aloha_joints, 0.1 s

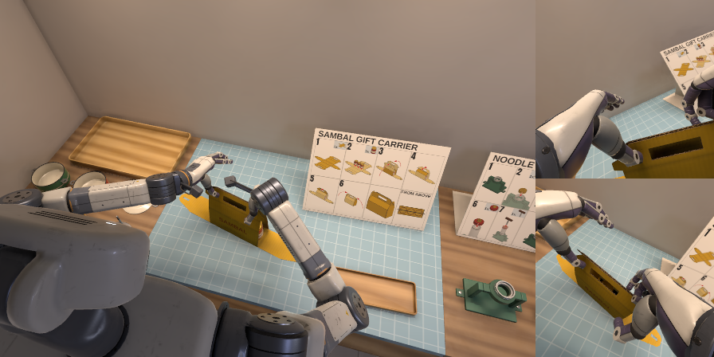R joints 28 27 -33 117 33 -93 57, 495 -102 968, -18 32 -93, 97 -8 -22, 38, tips 15 11 114, 15 83 115, 6 44 74, -10 40 66, -22 39 60. L joints 58 37 -81 106 9 -42 87, 594 3 989, 28 -45 -85, -90 18 -40, 96, tips 15 9 123, 21 -106 124, 4 -106 125, -13 -107 122, -28 -103 103. Torso joints 782. Base. Camera -23 -234 1836, 60 9 -80, 15 -99 0
[1.017, 0.640, -1.420, 1.846, 0.155, -0.726, 1.518, 1.00, 0.015, 0.009, 0.123, 0.021, -0.106, 0.124, 0.004, -0.106, 0.125, -0.013, -0.107, 0.122, -0.028, -0.103, 0.103, 0.482, 0.478, -0.579, 2.041, 0.571, -1.622, 1.002, 0.40, 0.015, 0.011, 0.114, 0.015, 0.083, 0.115, 0.006, 0.044, 0.074, -0.010, 0.040, 0.066, -0.022, 0.039, 0.060, 0.782, 0.000, 0.000, 0.000]

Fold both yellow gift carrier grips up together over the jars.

[1.030, 0.643, -1.427, 1.831, 0.201, -0.702, 1.507, 1.00, 0.015, 0.007, 0.124, 0.021, -0.105, 0.124, 0.004, -0.106, 0.126, -0.013, -0.106, 0.122, -0.028, -0.105, 0.103, 0.451, 0.485, -0.590, 2.070, 0.506, -1.581, 1.022, 0.39, 0.015, 0.011, 0.113, 0.015, 0.083, 0.115, 0.007, 0.044, 0.074, -0.010, 0.040, 0.065, -0.021, 0.039, 0.060, 0.782, 0.000, 0.000, 0.000]
